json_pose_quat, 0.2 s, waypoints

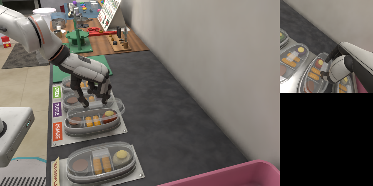R 521 -36 107, 3 0 -100, 96 29 3, 24, tips 21 36 176, 21 99 178, 9 64 89, -15 61 79, -31 60 72. Base. Camera 666 -704 563, 1 84 -54, 100 -1 1
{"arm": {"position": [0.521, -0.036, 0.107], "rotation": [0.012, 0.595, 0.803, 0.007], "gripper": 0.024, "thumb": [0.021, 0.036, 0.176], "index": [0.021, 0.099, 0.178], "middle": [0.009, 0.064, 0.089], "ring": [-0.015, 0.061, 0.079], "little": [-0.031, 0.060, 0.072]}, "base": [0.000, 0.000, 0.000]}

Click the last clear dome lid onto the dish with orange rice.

{"arm": {"position": [0.502, -0.035, 0.097], "rotation": [0.004, 0.598, 0.802, 0.001], "gripper": 0.009, "thumb": [0.021, 0.043, 0.175], "index": [0.022, 0.091, 0.177], "ring": [-0.014, 0.060, 0.080], "little": [-0.031, 0.059, 0.072]}}
